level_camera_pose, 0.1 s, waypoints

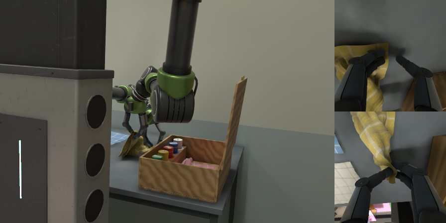R -113 308 1151, 0 100 0, 93 0 -36, 0, tips 0 -2 140, 12 9 145, -12 10 145. L -39 378 1281, 21 97 -12, 91 -24 -33, 23, tips 0 21 145, 12 -19 147, -12 -18 148. Base. Camera 1200, 1 18 98, 100 -5 0
R472577538500600500593500464000t500500500i500500500m500500500 L490594570521597488591476467023t500500500i500500500m500500500 B500500500

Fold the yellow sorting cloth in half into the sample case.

R472577538500600499593499464000t500513493i500486494m500488494 L492592571523597489591475467024i500499501m500499499
